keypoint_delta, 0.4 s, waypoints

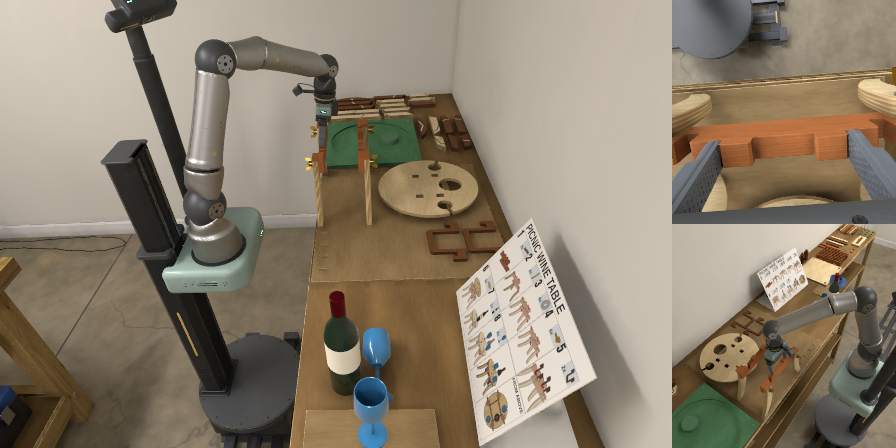R -96 670 1325, -14 99 0, 3 1 100, 93. Base. Camera 929, -5 62 78, 100 8 0

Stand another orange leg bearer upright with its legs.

R501501499498500512498499493 B500500500
